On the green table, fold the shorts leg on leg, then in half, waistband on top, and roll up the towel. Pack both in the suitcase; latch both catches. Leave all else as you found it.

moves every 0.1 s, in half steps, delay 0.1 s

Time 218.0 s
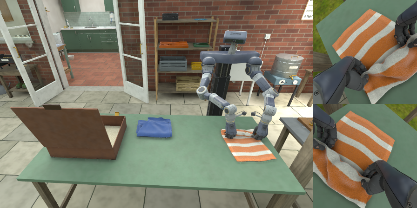C531 R644729507514586549506549413003t516544620i520562624m504561623r487563622l472564610e598672575 L688729503493586550518452586002t517454619i520437624m504437624r488438622l472436609e739673566

R499498506514500499500t502516493i500487496m501494499r500496500l500497500 L501500504516500498500t501487494i500514495l500503500
R499500504516500498500i500486496r500497500l500497500 L501500504516500498500t501486494i499515495m500507498r500503500
R499500502518500500500t502518492i499486495m501494498r500497500 L501500504516500498500t501485493l500502500
R500498502516500500500i499485495m500493498r500497500l500498500 L501498504516500498500i499515495m501507498
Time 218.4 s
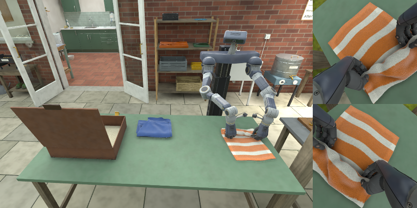C531 R643729507514579559507559419002t517543621i521560625m505559624r487559622l473560610e604669572 L688729503494579560517441579001t518454620i521438625m504439624r488441622l472439609e732669564

R501498504508500500500l500498500 L501498504510500500500t501484493i500516495m501507498r500502500l500502500
Ri500486495
Rt501517493r500498499l500498500 Li499516494m500507497
Rt501515494i499487496m500495498 Lm500508497r500502500l500502500
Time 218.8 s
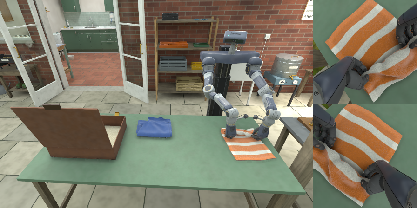C531 R644729508514576564507563423002t517543621i521560625m504558625r487557622l472558610e610666570 L688729503494576565517436575000t518454620i522439626m504440625r488443622l472441609e724664562

Rt501514495i499488496 Lt500487494i499515495m500507498
Rt500512495i499489496r500498500 Lt500488495i500514495
Rt500511496i500489496m500495498l500499500 L502500508t500490496i500513496
Rt500509497i500490497m500496499 Lt499491497i499512496r500501500l500501500
R499498506t500508497i500491497 L502498508t499492497i499511496m500505498
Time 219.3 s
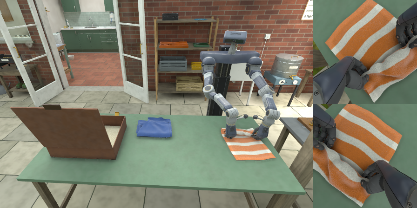C531 R644729508514576564507563423002t517542622i521561625m504559625r487555622l472556610e610666570 L688729504494576565517436575000t518455621i521439626m504441625r488445622l472443609e725665562

Rt500507498 Lt499493498i499510497
Rt500506498i500492498 Lt499495498
Rt499505499m501497499 Lt499496499i500509497m501504498
Rt500508497i499491497m501496498 Lt499493497i500511496m501505498r500501500
Rt501518492i499486495m501493497r500499500l500499500 L503498505t501483493i499516494m501508497
R499496504t502524488i499482493m500491496 L503496505t501479490i499517493m500509496
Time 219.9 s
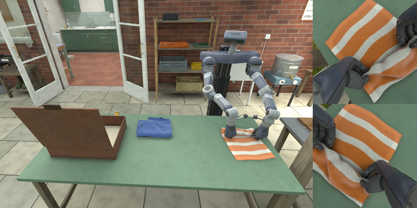C531 R643729508514576564507563423003t517542623i521560626m504558626r487554622l472556610e609666570 L688729504494576565517436575001t517456621i522439626m504441625r488446622l472444609e726665562

R499492506498500499500 L502492508498500500500
R500486508496500499500 L502486510496500501500i499518493l500501500
R501480512494500501500t502524488r500498500 L501480514494500501500m501509496
R499476515492500502500i498482493m501491496 L502476518492500500500t501480490i498519493r500501500
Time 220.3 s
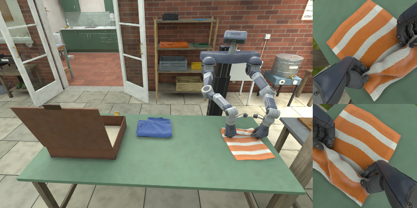C531 R643727508515577562507562422001t517543622i522560626m504558625r487554622l472555610e606667571 L688727504494577564517438576000t518455621i522439626m503442625r488446622l472444609e729667563

R500476516492500500500l500499500e465500510 L502476518490500500500e541508507
R500478516490500500500 L501478520490500500500t501479489l501501500
R500478518488500501500 L501478522488500501500m501509496r500501500
R501480522486500501500 L502480524486500501500
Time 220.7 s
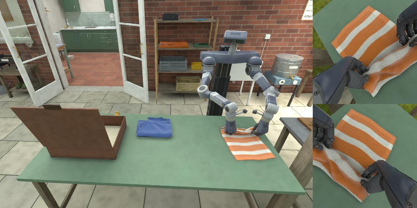C531 R643722511514581557507557418001t517543622i521560626m504558625r487553622l472554610e598668574 L689723508494581558517443581000t518455621i523439626m504442625r488447622l472445609e739670565

R502482524484500502500 L502482528484500502500
R502482528482500500500 L501482531482500502500
R503484530482500500500 L502484534482500502500
R501486533480500501500 L502484536480500503500
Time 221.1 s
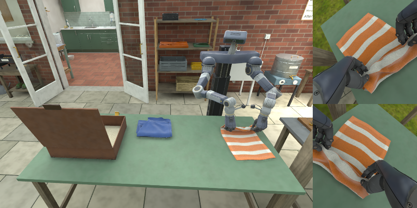C531 R644719516513588546506546411001t517543622i521560626m504558625r487553622l472554610e589671579 L689719513493588547518454587000t519454621i523439626m504442625r488448622l473446609e749675570

R501488533480500501500 L502488534480500501500
R501490531480500503500 L502490534480502501500
R501494531480500503500e473512527 L502494534480502503500e529518526
R501496531482500500500 L501496533482500502500i497520492
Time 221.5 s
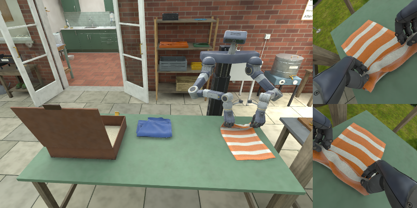C531 R644716522512594531506531405001t517543622i521560626m504558625r487553622l472554610e581676586 L689716520492594533518469593000t519454621i523439626m504442626r488448622l473446609e757681577

R503496530482500500500 L502496534482500500500
R503496530482500502500i499481492 L502496534482500500500
R501498531482500502500 L501496533482500502500
R501498529482500500500 L501498531482500502500
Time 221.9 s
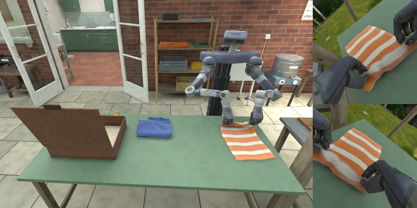C531 R644716528511598517505517402001t517543622i521561626m504558625r487553622l472554610e576680593 L690716526491598518519484597000t518454621i521439626m504442626r488448622l473446609e763685583

R503498520488500501500 L501500520t501480490
hold
R500500500 L500500502
hold
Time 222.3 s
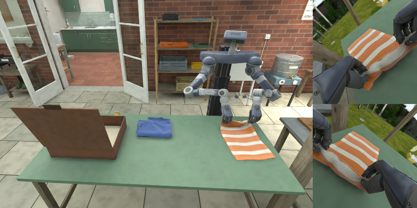C531 R645716531511599508505507400001t517544622i521561626m504558625r487553622l472554610e574683597 L690716530490599510519492598000t518454621i521439626m504442626r488448622l473446609e765689588

hold
hold
L500498502498500500500
L500498500
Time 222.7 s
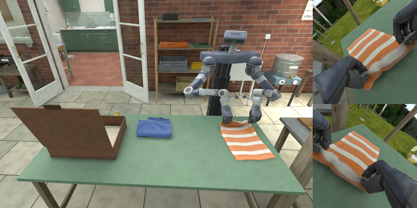C531 R645716531511599508505508400001t517544622i521561626m504558625r487553622l472554610e574683597 L690716530490599511519491598000t518454621i521439626m504442626r488448622l473446609e765689588

L500498500
hold
hold
R500500518496500501500 L500500516498500499500
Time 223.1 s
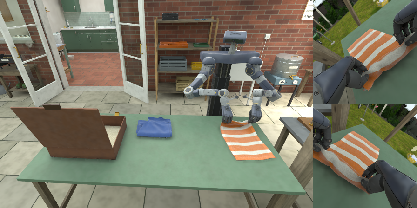C531 R645716531511599508505508400001t517544622i521561626m504558625r487553622l472554610e574682597 L690716530490599510519492598000t518454621i521439626m504442626r488448622l473446609e765689588

R501502533494500499500e490508521 L501502529494500499500
R503502538494500499500 L502502534494500501500
R503502538494500501500 L502502534494500501500e511510522
R502504536496500501500 L503504532494500499500
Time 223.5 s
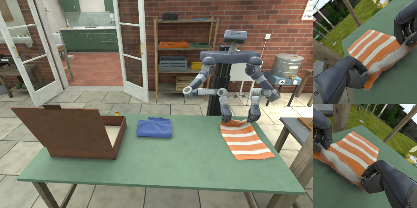C531 R645716536511599505505504400001t517544622i521561626m504558625r487553622l472554610e573684601 L690716535490599507519495598000t518453621i521439626m504442626r488448622l473446609e766691592

R501504533496500501500 L503504530496500499500
R501504533494500501500 L501504531496500501500
R501504533494500499500 L501504531494500501500
R501504533496500499500 L503504530494500499500
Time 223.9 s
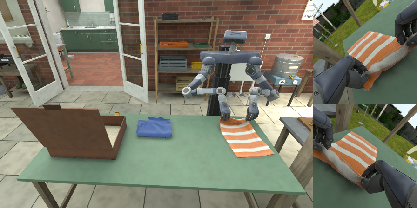C531 R645717543510599501505500400001t517544622i521561626m504558625r487553622l472554610e571687606 L690717541490599503519499598000t518453621i521439626m504442626r488448622l473446609e768694597

R501504531496500501500 L503504530496500499500
R501504531496500501500e494504518 L502504528496500501500
R501504531496500501500e492504518 L501504529496500501500
R501504529494500501500e494506520 L501502529496500499500
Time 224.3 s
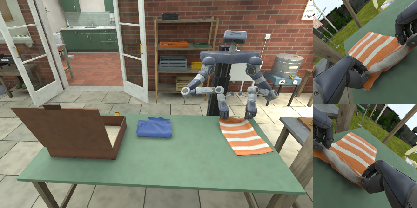C531 R645718550510599497505497400001t517544622i521561626m504558625r487553622l472554610e570690611 L691718547490599499518503598000t518453621i521439626m504442626r488448622l473446609e769697603

R502504528 L502502528496500499500
R502502528496500501500 L502504526496500501500
R502502528496500501500 L502504526496502501500
R502504526496500501500 L502504526496502499500
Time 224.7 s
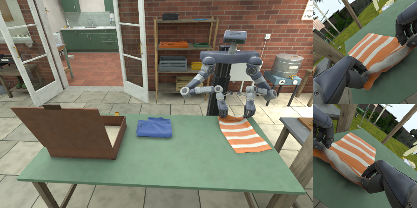C531 R646719556510599494505493400001t517544622i521561626m504558625r487553622l472554610e569691616 L691719553490599495518507598000t518453621i521439626m504442626r488448622l473446609e770699608

R501504522496500499500 L500502525496500499500
R502502516 L499502515t501480490
L501500506
hold
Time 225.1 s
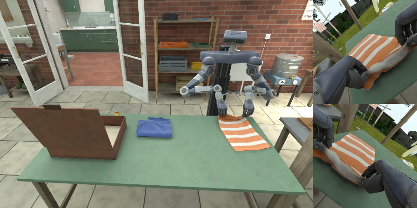C531 R646720560510599491505491401001t517544622i521561626m504558625r487553622l472554610e569693620 L691720557490599493519509598000t518453621i521439626m504442626r488448622l473446609e771700612

hold
Ll500501500
hold
R498498500
hold
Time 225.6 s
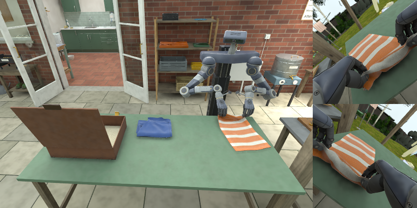C531 R646720560510599491505491401001t517544622i521561626m504558625r487553622l472554610e569693620 L691720557490599493519509598000t518453621i521438626m504442626r488448622l473447609e771699612

hold
hold
R500494492510500500500 L501498494510500500500e493496479
R500490482520500499500 L499494486520500499500
R500492475524500498500 L497494480524500498500r500501500
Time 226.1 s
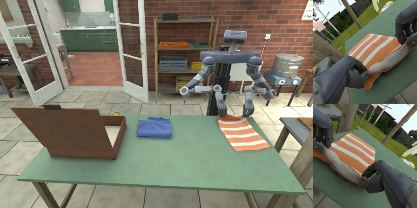C531 R646720559510599494505494400001t517544622i521561626m504558625r487553622l472554610e569692618 L691720557490599496519506598000t518453621i521438626m504442626r488448622l473447609e771699610

R498494476524500498500 L499498480526500498500
R498494476524500498500 L499498480524500498500m500510495
R498496476526500498500 L499498480524500498500
R499500471526500498500 L501500477526500498500
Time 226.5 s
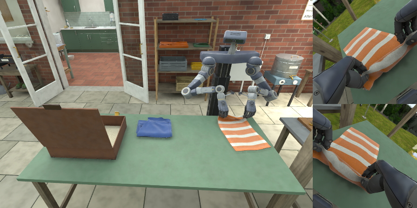C531 R646718554511598514505513401001t517543622i521560626m504558625r487553622l472554610e572690608 L691719553491598516519486597000t518453621i521439626m504442626r488448622l473447609e766697600

R499504469526500498500 L498504474526500498500
R499508467526500498500e515476458 L498506472526500498500
R498510466526500498500 L499508471526498498500
R497510470526500498500 L500510473526498498500
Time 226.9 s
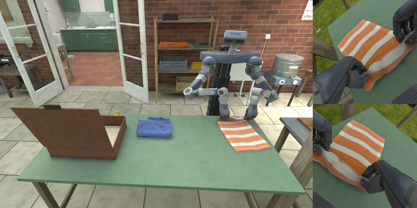C531 R645719548513593534506534406001t517543622i521560626m504558625r487553622l472554610e575685599 L690720547493593536519466592000t517454621i521439626m503442625r488448622l473447609e763692590

R498512474524500498500 L499512478524500498500
R498512476520502499500 L499512480522500499500
R499514478520502499500 L499512480520500499500
R499518480518500498500 L498516482518500500500e484482475
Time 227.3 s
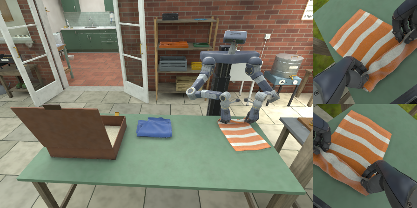C531 R645722542514585552506551414001t517543622i521560626m504558625r487553622l472554610e580682591 L690722542494584553518448584000t517454622i521439626m503442625r488449622l473447609e758688583

R498520482516500498500 L500518484516500498500
R499522486516500500500 L501520485516500498500
R499522488514500499500 L500518490514500499500
R499514494 L501512496
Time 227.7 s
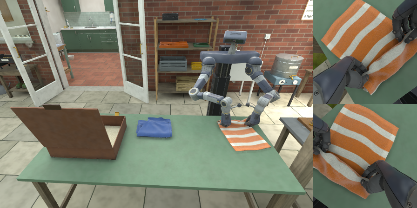C531 R645726538515576563507563423001t516543622i521560626m504558625r487553622l472554610e585680586 L690726538494576565517437576000t517454622i521439626m503443625r488449622l473447609e754685578

R500502500502500500500 L500504500
L500500502500500500500
hold
L500498502
